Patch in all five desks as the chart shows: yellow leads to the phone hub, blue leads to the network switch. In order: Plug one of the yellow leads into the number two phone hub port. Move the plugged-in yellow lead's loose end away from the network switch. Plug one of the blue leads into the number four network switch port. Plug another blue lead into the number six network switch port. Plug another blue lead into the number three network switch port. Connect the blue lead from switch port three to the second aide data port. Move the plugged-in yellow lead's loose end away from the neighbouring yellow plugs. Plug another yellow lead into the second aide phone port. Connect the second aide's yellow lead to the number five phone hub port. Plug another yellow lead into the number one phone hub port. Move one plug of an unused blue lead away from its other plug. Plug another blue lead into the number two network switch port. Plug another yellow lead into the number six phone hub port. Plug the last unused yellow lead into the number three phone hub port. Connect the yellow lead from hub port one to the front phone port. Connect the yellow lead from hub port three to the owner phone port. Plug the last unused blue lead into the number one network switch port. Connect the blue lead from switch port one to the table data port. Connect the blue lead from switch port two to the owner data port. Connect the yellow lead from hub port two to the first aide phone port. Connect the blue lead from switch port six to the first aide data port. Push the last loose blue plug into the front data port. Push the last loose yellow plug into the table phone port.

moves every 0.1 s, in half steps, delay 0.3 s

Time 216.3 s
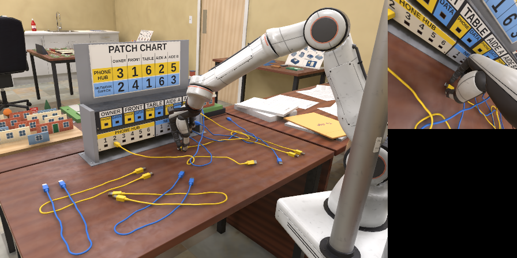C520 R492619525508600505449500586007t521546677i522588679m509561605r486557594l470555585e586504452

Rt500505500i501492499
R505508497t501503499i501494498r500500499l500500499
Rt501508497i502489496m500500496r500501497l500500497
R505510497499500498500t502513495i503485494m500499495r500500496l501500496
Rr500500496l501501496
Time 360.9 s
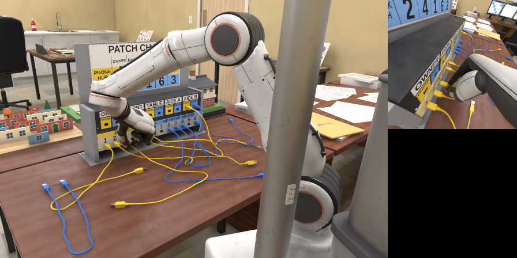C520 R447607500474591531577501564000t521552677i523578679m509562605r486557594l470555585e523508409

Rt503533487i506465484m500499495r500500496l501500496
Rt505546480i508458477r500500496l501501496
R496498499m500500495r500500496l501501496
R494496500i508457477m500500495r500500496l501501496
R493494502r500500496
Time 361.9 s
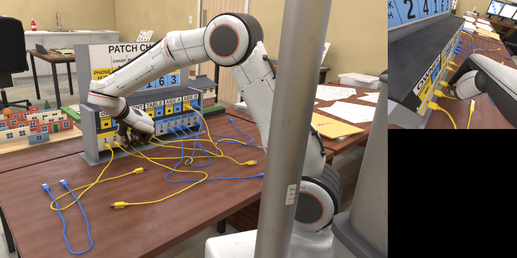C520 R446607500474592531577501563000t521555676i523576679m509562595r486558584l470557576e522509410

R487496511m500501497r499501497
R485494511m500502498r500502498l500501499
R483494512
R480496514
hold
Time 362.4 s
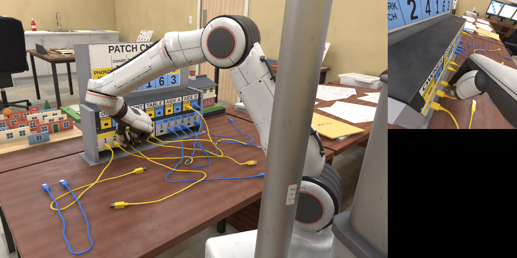C520 R445607501475592530578501563000t520556676i523577679m509562590r486559580l469558573e521510411

R483496512
hold
hold
R493496504t507535484i508459480m500500501r499500501l500500501
R502498500t505513494i503481491m500497505r500499502l501499502
R502498499t503488500i499509498m500500508r500498507l501498506
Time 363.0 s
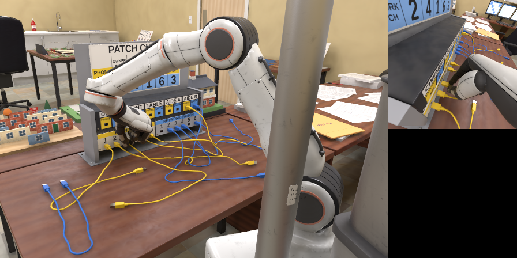C520 R444607501475592530578501562000t518557676i523578680m509564589r486560580l469559572e520511411

R500492498t503479501i498522500m500499509r500497512l501497507
R502466492t502477502i498521499
R508444483t501485501m500500503
R520446470t501490501i500502499m500500503r500500503l500500502
R532462461t500499500m500500503l501500502
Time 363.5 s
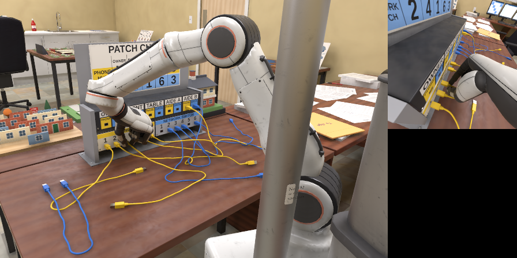C520 R444604501474591531577501564016t521542676i521595679m509562599r486557591l469556580e522509409

R529476466t499502500m500500503l501500502
R520482478m500500503l501500502
R511492490m500500503l500500502
Rt500501500
Rl500499501
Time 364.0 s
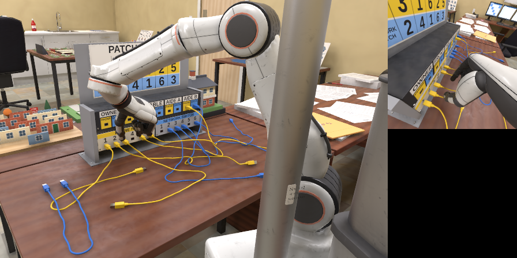C520 R450595493473591531577501564024t521534677i521598678m509562603r486557594l470556582e531503403

hold
R502496499
R502486499e498490500
R502472499e498474500
R502460500e498462501
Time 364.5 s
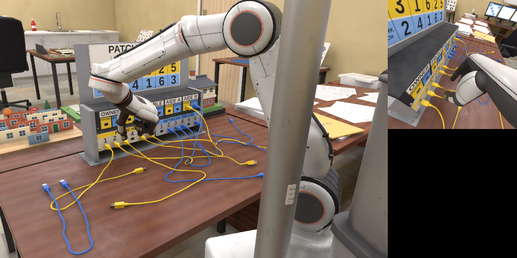C520 R451594492474591531577501564023t521536677i521598678m509562605r486557594l469555584e531503403

R502458500e498458501
R502466499e498466501
R502482499e498482500
hold
hold
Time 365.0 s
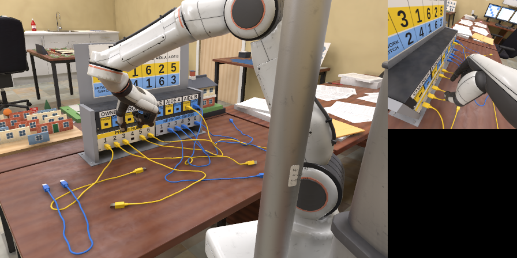C520 R451585492473591531577501564023t521536677i521598678m509562605r486557594l469555584e531494403

hold
hold
R506510485
R509524473500504500500
R509526471498516500500
R506520477497528497500
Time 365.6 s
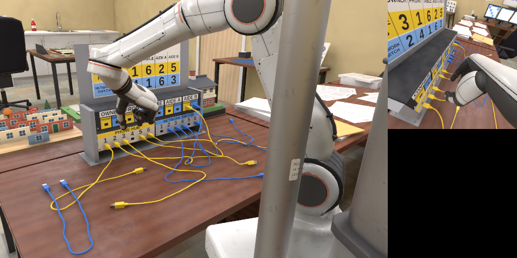C520 R451586491473591531577501564023t521536677i522598678m509562605r486557594l469555584e531493403

R503518480495540497500
R502518482495546497500
R502518482493550496500
R504516484493550496500
R503516486492550498500
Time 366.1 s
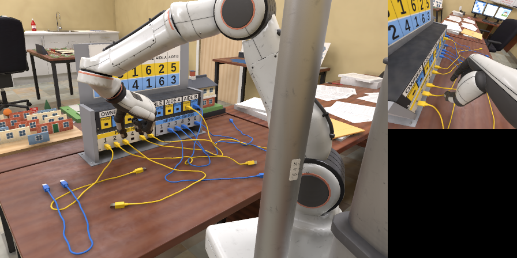C520 R452592485485593534592501539023t521536677i522598678m509562605r486557594l469555584e521498405

R503516486492548500500
R503514486492550500500
R503514486492550500500
R505516489493548502500
R504516491493548502500
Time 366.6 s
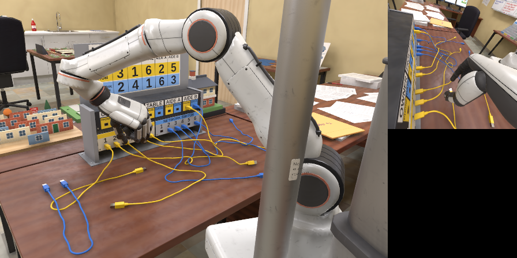C520 R453596481500595532600500498023t521536677i522598678m509562605r486557594l469555584e508511414

R505516489493550502500
R506518491493550504500
R506522491493548504500
R506526493493548504500
R503530495495540505500
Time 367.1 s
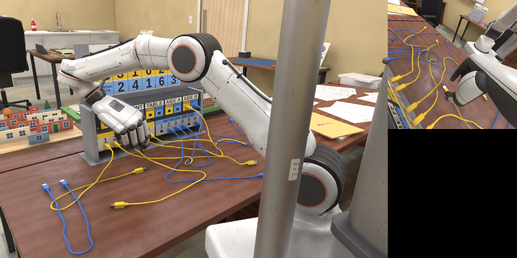C520 R454601477513597522586500449023t521536677i522598678m509562605r486557594l469555584e502522423

R502530499497528505500
R502530499499514504500
R502528499
R502516499500500502500
hold
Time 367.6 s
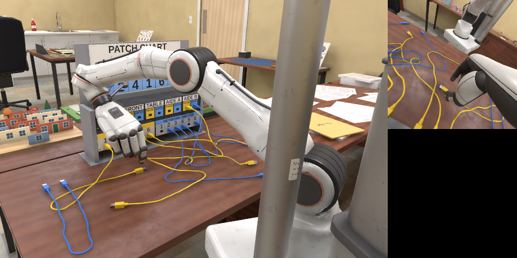C520 R455610475516598514566500425023t521536677i522598678m509562605r486557594l469555584e502529430

hold
hold
R502500499t500502500i500499500
R504502499t500504500i500496500
R507506498t500504500
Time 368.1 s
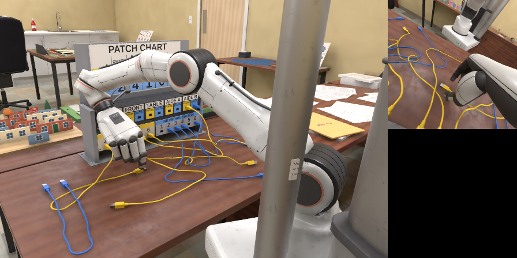C520 R455612475515598513566500424023t521536677i522598678m509562605r486557594l469555584e502529430

R507508496i500496500
R507508496i499500500r500500499
R505508495t500499500i500501500r500501500
R505506497t500501500i500499500
R502506499i500499500m500500499r500500499l501500499
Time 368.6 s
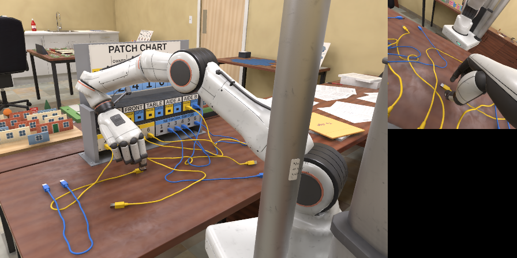C520 R456614475515598513566500425017t521540677i522594678m509562605r486557594l469555584e502528430

R502506499t500501500m500500498r500500498
R502508499i500498500m499500500r500499500l501500501
R502508499t500501500i500499500r499500500l500501500
R502508500t500499500i499500500r500500501l500500501
R502508500i500499500m500500501
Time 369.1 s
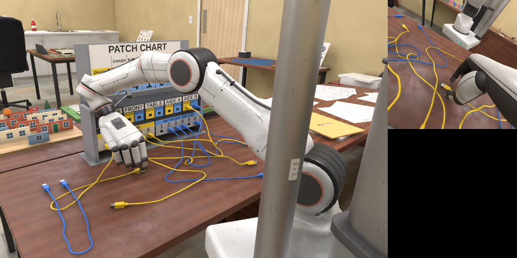C520 R456617474515598513566500425016t521541677i522594678m509562604r486557593l470555583e502529430

R502508499t500499500
R502498499i500499500
hold
hold
hold
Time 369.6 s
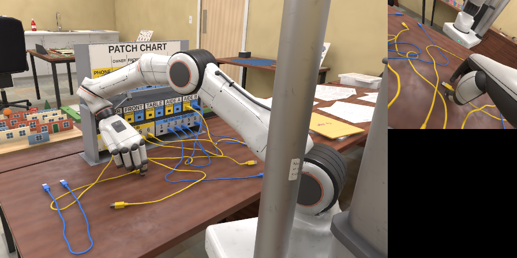C520 R456619475515598514566500425016t522540676i522593678m509561605r486557594l470555584e502529430

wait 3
R502502499t500505500i501495500
R502504499m499500500
Ri500495500
Rt499506500i499495500m500501500
Ri499495500
R505506497498502500500t500506500i500495500
R505508497498504500500t500508499i501494500
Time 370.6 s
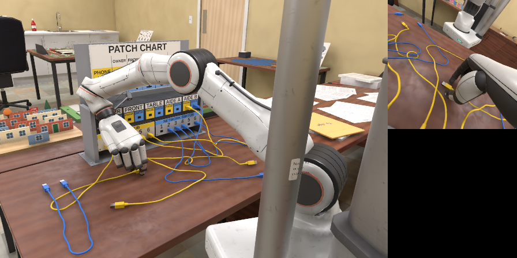C520 R456618475515598514566501425011t522542677i522588678m508561605r486557594l470555584e502529430

R505510497499506498500t500508499i501495500
R505512497t500509499i501494500
R505514495t500509499i501494500
Rt500506498i500497499
Rt500511497i501492497m500499498r500500498l501501498
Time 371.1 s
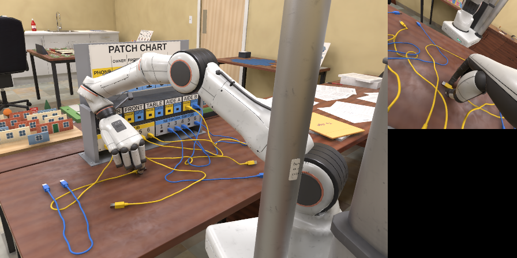C520 R456618475515598514563502422004t522546678i523580679m509562605r486557594l470555584e502529431

Rt501516495i502488495m500500495r500500496l501501496
Rt501518495i502487495r500500496
R507512496t501522493i502484493m500500495r500500496l501501496
R507504496t503533488i505473488m500500496r500500496l501501497
R507492496t504542483i507466483m500500496r500500496l501501497
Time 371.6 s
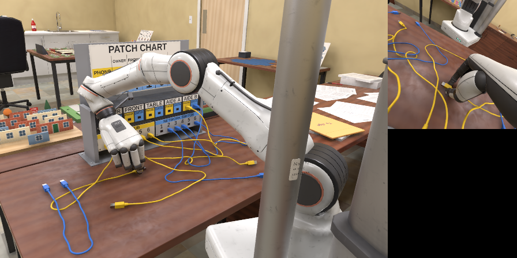C520 R455619475514598514563502423002t522546677i523577678m509562602r486557591l470556582e502529431

R505478495i507465482m500500496r500501496l500501497
R502468499t506537485i507466483m500500496r500501496l500501497
R500476498t506530489i505472488m500500496r500501496l500501497
R502492499t506523493i504479492m500500496r499501496l500501497
Rt505520494i503482493m500500496r499501496l500501497
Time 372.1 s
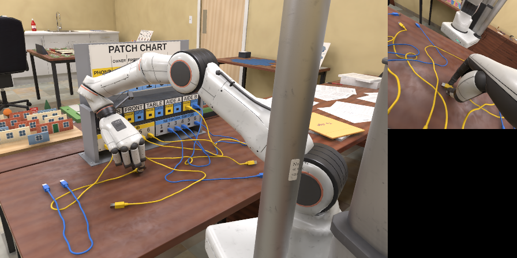C520 R456615475515598513563500423000t519549677i523577678m509563595r486558584l470558576e503528431

Rt505518494i501482493m500501496r499501497
Rr500502498
hold
hold
R502480499
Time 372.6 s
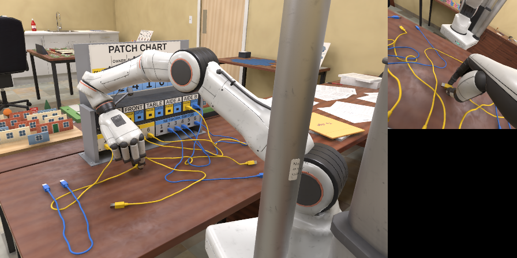C520 R456614475516598513563500422001t520549677i523578678m509563590r486559580l469559572e502528431

R504464501500498500500
R505454503500488500500
R507454506500474500500t505521493i504480492r499501500
R509454504500464500500t505525492i504477490
R509456504500458498500t505529490i505473488
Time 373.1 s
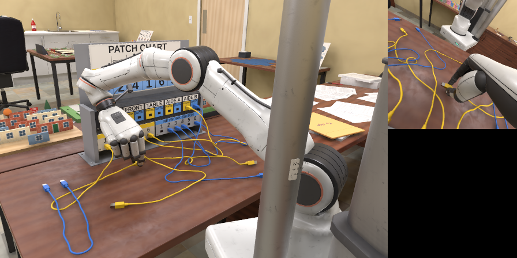C520 R456609475515598513565500424001t521548677i523578678m509564589r486560579l469559572e503526430

R509458504500456498500t506533488i506470486r500501500
R507462504500456498500t506536486i506466484
R509464504500454498500t507540483i508463481
R507466504500454498500
R507466504500456498500i507463481
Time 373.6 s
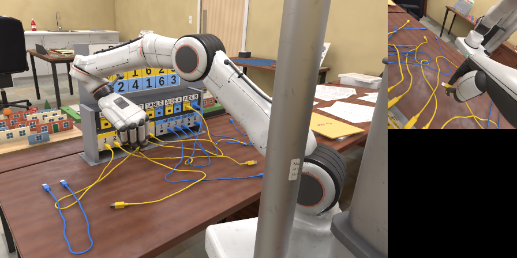C520 R458597477509598517588500452001t521549677i523578678m509564589r486561579l469559572e507517422

R507466504502456499500t507539484
R509466506502456500500
R509466506500456500500
R509466506500456500500
R511466507502456500500
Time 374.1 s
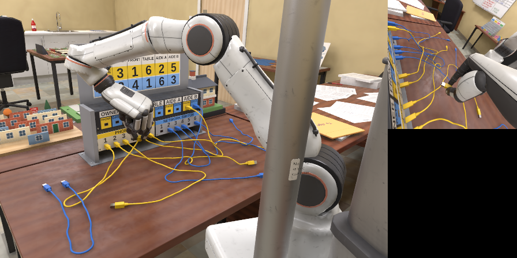C520 R459589479501598520600500493000t521549677i523578678m509564589r486561579l469559572e514506413

R512464509502456500500
R513464514500456500500
R517468521500456500500
R520474528502458500500
R515492532502466500500
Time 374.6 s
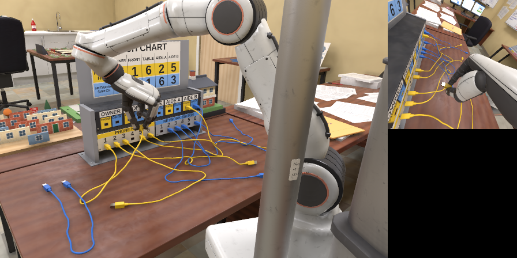C520 R461579482492598518592500540000t521549677i523578678m509564589r486561579l469559572e527495406

R506508534500478500500
R497518528500490500500
R491518518
R494510509502500500500
Rt507533487i506469485m500501499r500501499l500501499
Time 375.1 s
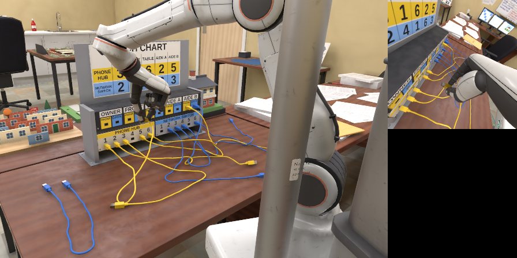C520 R464578490488598515578500563000t521549677i523578678m509564589r486561579l469559572e534492404

Rt507526491i505475489m500501498r499502498
Rt506519494i503482493
Rt505518495r500500499
Ri497481492m500500501
Ri501482493r500499500l501499501
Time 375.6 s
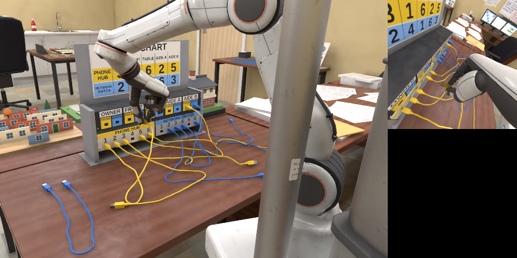C520 R462580492488598515577500564001t522549677i529578678m509565587r485562578l468560571e533493405

hold
hold
R491506512501502502500i502484494
R479514528501504502500t503517495i502486495
R472522538503504505500t503515495i502487495m500499501
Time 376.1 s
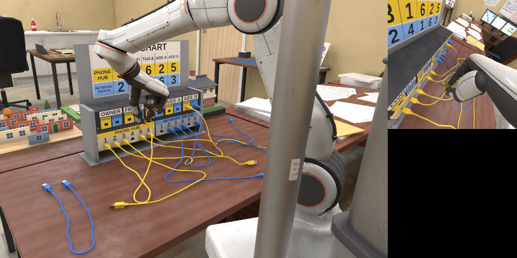C520 R462580492488598515577500563002t523548677i523578678m509565588r486561579l469559572e533493405

R469520542505506505500t503517495i503485495r500500501
R472512536503504505500t503519494i503483493
R476506529501502504500t502520494i503481493
R485502521t502522493i503479491
R490498514t503524492i504478491
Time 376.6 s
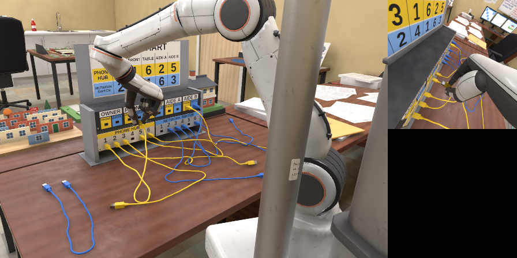C520 R454585501485597518580501560001t524548677i523579678m509564589r486561579l469559572e524499412

R497498505t503522493i504479492r500501499
R500496500t502514496i502487495m500501500
R502498499502500500500t501511497i501490496
hold
hold
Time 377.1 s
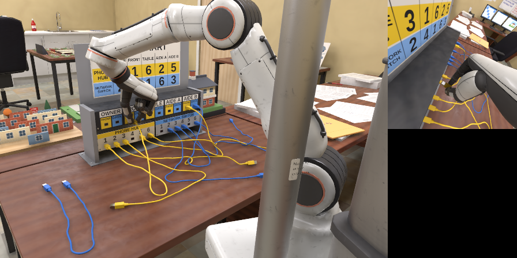C520 R451585505484597518580502560001t523548677i524578678m509564589r486561579l469559572e521501414

hold
hold
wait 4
R500498500500488500500
R498500501500480500500
R497498503500486502500t501512497i502487496
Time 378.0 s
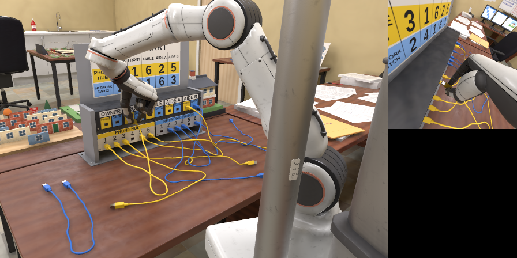C520 R451585505484597519579501561002t523548677i523579678m509565589r486562579l469559572e522501414

R497498505t501514496i503485495
R499498506t501512497i502487496
R499498504t501511497i502489496
R500498502
R500498500
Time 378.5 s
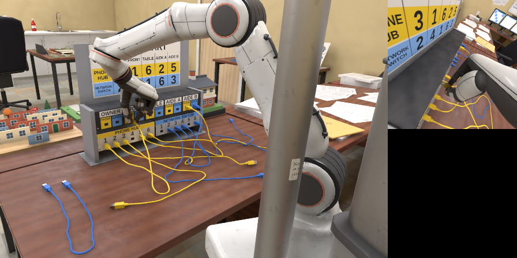C520 R450586506482597517574502567002t523548677i523579678m509565589r486562579l469559572e523500414

R500498500
hold
Rt501512497i502488496
Rt501515496i502485495
Rt502519494i503481493m500499500r499500500
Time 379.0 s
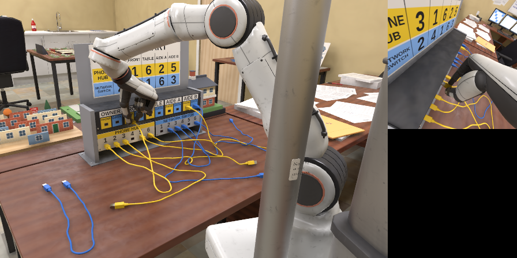C520 R449586507482597517574502567002t522548677i523579678m509565589r486562579l469559572e523500414

R500498502500504500500t503525491i504474489
R497498503500506500500t502518495i503481493
R495498505500506500500t503519494i504480492
R496498507502506500500t503522493i504477491
R499498504505504503500t504525491i505474489
R500498498507500506500t505528490i505471487
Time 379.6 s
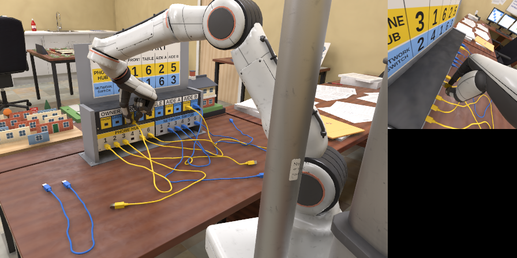C520 R449586507483597517576502565001t521549677i523579678m509564589r485561579l469559572e521502415

Rt506530489i505470486
Rt504528490i502469486
R498498500i504470487
hold
Rt504522493i504477491
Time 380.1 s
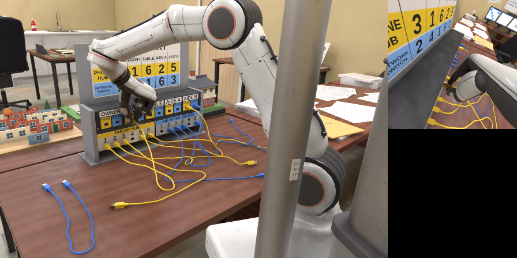C520 R449586508481596521577501563000t521550676i524579678m509564589r485561579l469559572e521501414

R502498499t502507498i502492497
Rt501500500i501500500
R502498499t500499500i500501500
R505498497t500498500i500502500
R508500492502500500500t500498500
R512504486503500503500t500495499i499507499m500499502r500499502l500499502
R512504484503500503500i499509499m500500503r500500505
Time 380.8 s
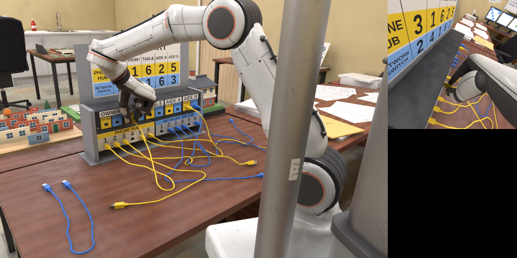C520 R448585508481596521577501564003t521548677i523581679m509564589r485561579l469559572e522501414

R512504484504500501500t501498500m500498510r500499506l501497507
Rt501501500i499503500m500499507r501495507l501499504
R503500497i499499501m500499510r500497508l501498508
Rt500501500m499500507l501499506
Rm499500507r500501505
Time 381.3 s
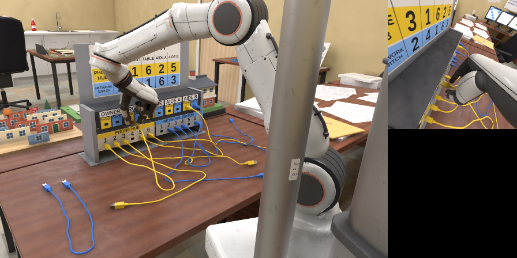C520 R451587505480595524577500564011t521543676i522590678m509562597r486559586l469557578e524498411

Rt500501501i500497500r500500503l501500503
Rt500504500i501494499
Rt500505500i501493500
Rt500506500
Ri500496500
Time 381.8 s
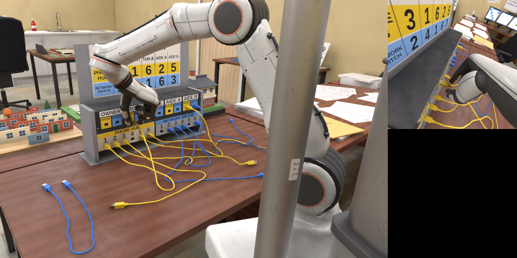C520 R451587505480595524577500564007t521545677i522586678m509561605r486557594l470556585e524499411

Rt500504500i500494500
Rt500505500
Rt500505500i501494500
Rt500507498i501492497l500500499
R502498499t502517493i504481492m500500496r500500496l500500497
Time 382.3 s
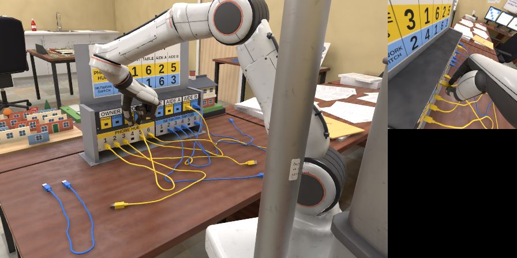C520 R451587505480595524577500564000t521552677i523579679m508562605r486557594l470556585e524499411

Rt503531488i506469487l501500496
Rt503529489i505470488m501500495r500500496l501501496
Rt502523492i504476491m501500495r500500496l502501496
Rt502521493i504478492r500500496
R500498500t502525491i504474489m500500496r500501496l501501497
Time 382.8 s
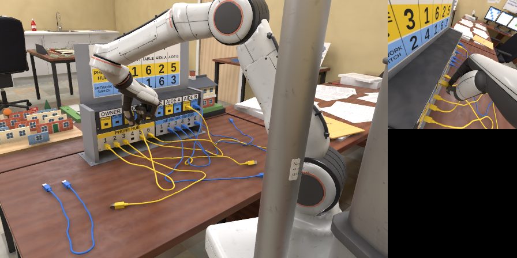C520 R451587505480595524577500564000t522554676i523577679m508562602r486557590l470556581e524499411

R498496501t502529489i504470487m500500496r500501496l500500497
R495496503t503528489m500500496r500501496l500500497
R495496505t503529489m500500496r500501496l500501497
R492496506t504533487i507466485m500500496r500501496l500501497
R490496508t504537484i507462481m500501497
